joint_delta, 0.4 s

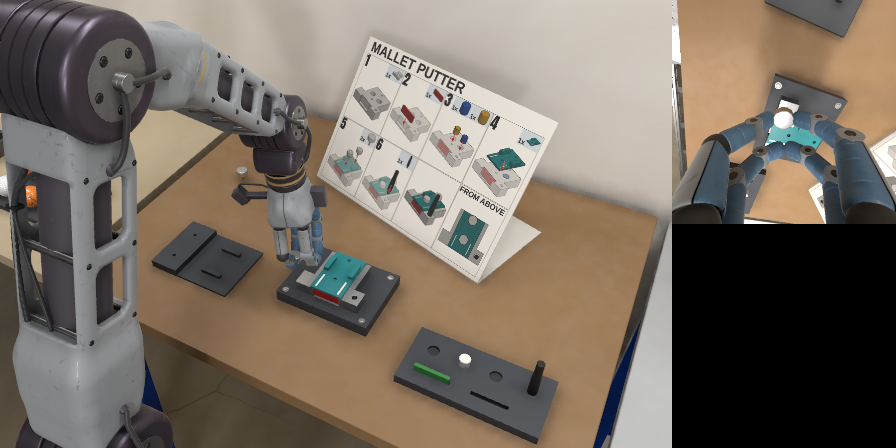R joints -3 11 122 -10 45 -10, 739 -8 103, 5 -12 -99, 94 35 1, 17, tips 18 -16 146, 18 17 146, -18 6 143, -18 -7 143. Torso joints 332. Base. Camera 108 -421 842, 65 36 -67, 48 -88 -1

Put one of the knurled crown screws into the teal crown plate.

R573546468500465355486t500510496i500486495m500496499r500504499 B500500500
